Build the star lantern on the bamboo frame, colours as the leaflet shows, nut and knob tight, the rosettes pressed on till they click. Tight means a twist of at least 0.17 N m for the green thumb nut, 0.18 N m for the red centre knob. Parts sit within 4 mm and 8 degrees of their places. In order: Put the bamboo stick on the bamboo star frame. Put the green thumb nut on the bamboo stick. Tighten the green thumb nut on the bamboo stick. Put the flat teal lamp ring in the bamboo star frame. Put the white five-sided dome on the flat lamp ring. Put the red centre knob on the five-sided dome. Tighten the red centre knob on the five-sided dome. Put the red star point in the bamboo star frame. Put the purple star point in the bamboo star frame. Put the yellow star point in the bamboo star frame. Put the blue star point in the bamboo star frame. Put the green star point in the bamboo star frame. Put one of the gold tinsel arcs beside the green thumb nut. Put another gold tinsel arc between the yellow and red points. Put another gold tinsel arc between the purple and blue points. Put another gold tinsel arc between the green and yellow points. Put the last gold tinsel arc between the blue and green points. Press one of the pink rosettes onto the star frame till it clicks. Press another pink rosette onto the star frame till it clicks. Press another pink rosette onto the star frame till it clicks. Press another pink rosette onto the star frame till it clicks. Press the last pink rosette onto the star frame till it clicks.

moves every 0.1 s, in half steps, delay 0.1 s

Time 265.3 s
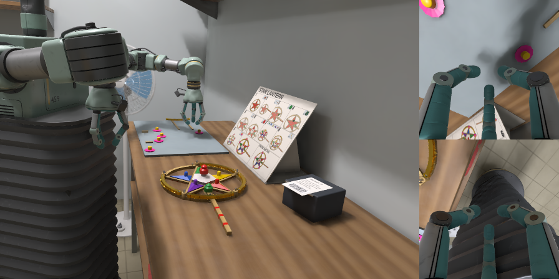C516 R431565459500600500404500471031t500476647i520512646m479512646e449504392 L484580604502600503500497600031t500524646i520488646m480489646e418518625

L458498629500484500500
L458498629498484499500
L456496628498482499500e459514506
L458496629499482502500e472512502
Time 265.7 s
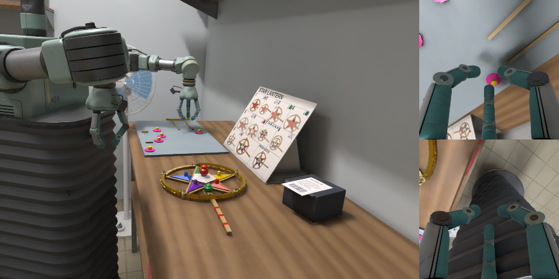C516 R431565459500600500404500471031t500476647i520512646m479512646e449504392 L477580627502600502491498600031t500524646i520488646m480489646e407520628

L458496629499484502500e484512501
L458496629499484502500
L458496629500484500500
L456500628500484500500
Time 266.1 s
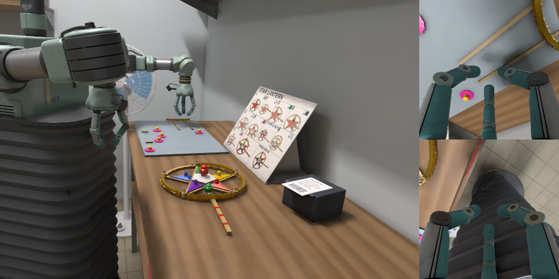C516 R431565459500600500404500471031t500476647i520512646m479512646e449504392 L471580649500600501481499598031t500524646i520488646m480489646e402522629

L460504621500484500500
L466514604500486500500
L475522577500490500500
L483530547502494501500
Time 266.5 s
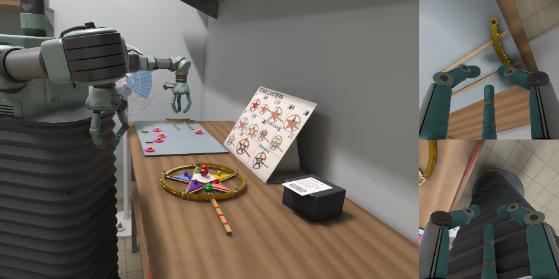C516 R431565459500600500404500471031t500476647i520512646m479512646e449504391 L464582669500600499472501596031t500524646i520488646m480489646e406520628

L490526524
hold
hold
L496496498
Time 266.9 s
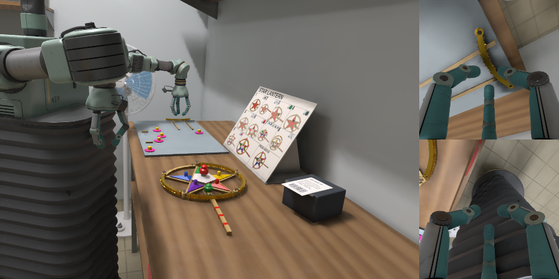C516 R431565459500600500404500471031t500476647i520512646m479512646e449504391 L463586674500600500471500596031t500524646i520488646m480489646e410520627

hold
L496496498
L496504498i499501500m501500500
L497520496t500496499i494504498m505503498
L497534496t500499500i499501500m501500500
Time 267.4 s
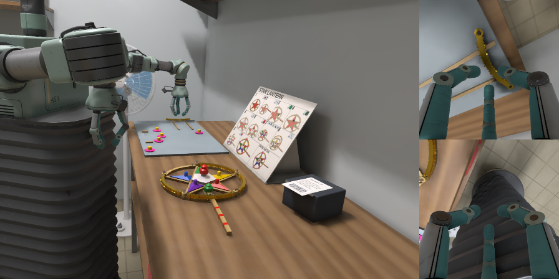C516 R431565459500600500404500471031t500476647i520512646m479512646e449504391 L463587674500600500471500596030t500524646i520488646m480489646e410520627

L497540496t500496499i495503498m505503498
L496534498t500501500i500500501m500500501
Lt500496499i495503498m505503498
Lt500500501i500500501m499500501
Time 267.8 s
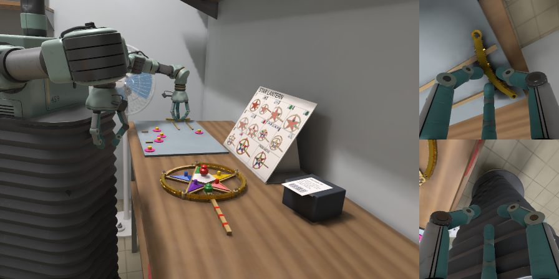C516 R431565459500600500404500471031t500476647i520512646m479512646e449504391 L463594674500600500471500596023t500521645i516490646m484490645e411521627

Lt500501501i503499501m497499501
Lm496498502
L497496496
Lt500496500i496502500m503502500
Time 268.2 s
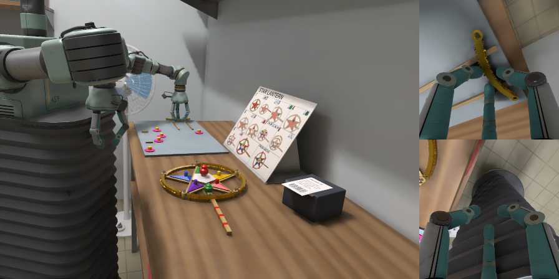C516 R431565459500600500404500471031t500476647i520512646m479512646e449504391 L463594674500600500471500596026t500521646i518490646m482490646e412521627

Li496502500m504502500
Lt500496500i496502500m504502500
Lt500496500i496502500m504502500
Lt500496500i496502500m504502500
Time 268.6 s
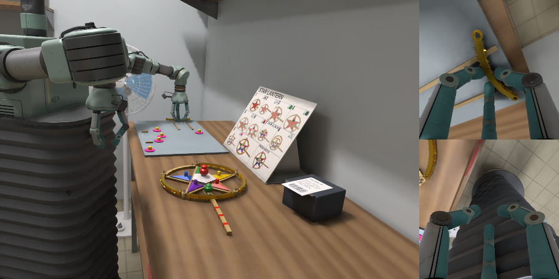C516 R431565459500600500404500471031t500476647i520512646m479512646e449504391 L463595674500600500471500596017t500517646i514492646m485492647e412521627

Lt500499499i498501499m502501499
Lt500496497i494504496m506504496
Lt500491496i490507494m511507494
Lt500490496i490507494m511507494
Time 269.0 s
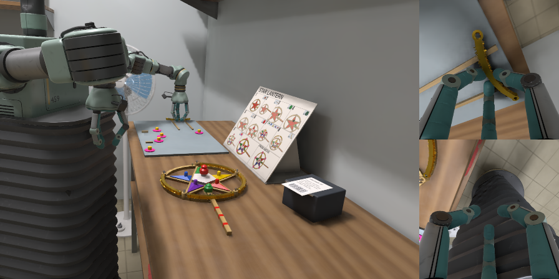C516 R431565459500600500404500471031t500476647i520512646m479512646e449504391 L463595674500600500471500596010t500515646i510494645m490493645e412521627

L496494498t500490496i492506495
L497486496t500489495
L497474496i494506496m505506496
L497460487498504499500
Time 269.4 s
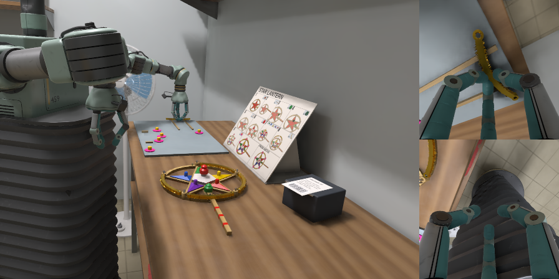C516 R431565459500600500404500471031t500476647i520512646m479512646e449504391 L463594674500600500471500596005t500514646i507494644m494494644e412521627

L498444472498510499500
L501436449498522499500
L503438423501532498500
L505450402501542498500i495507496m504507496e445514506
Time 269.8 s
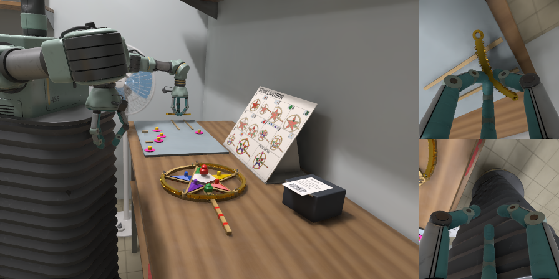C516 R431565459500600500404500471031t500476647i520512646m479512646e449504391 L463585669500600499478501598005t500514646i507494644m494494644e407520628

L506468391499546497500
L507480387498550499500
L506492386498550499500t500490495i493506495m507506495
L506494386498550499500
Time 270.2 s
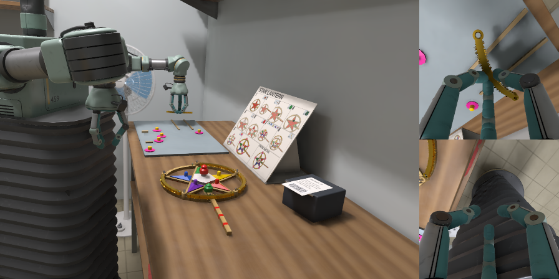C516 R431565459500600500404500471031t500476647i520512646m479512646e449504391 L465580651501600500505500600005t500514646i507494644m494494643e397522629

L505496388496548498500
L507496387497548496500
L507498387499550497500e503504499
L507498387499550497500e512504499
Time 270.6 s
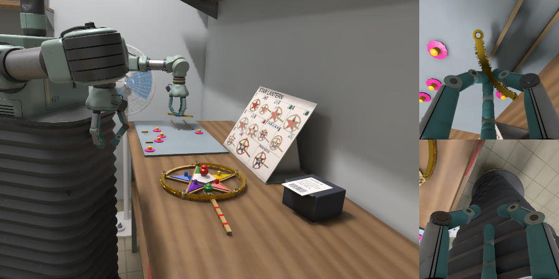C516 R431565459500600500404500471031t500476647i520512646m479512646e449504392 L466580632502600499533500594005t500514646i507494643m494494643e394522629

L505496388499550497500e519504498
L506496389499548497500
L506496386499548497500
L507496387499548497500
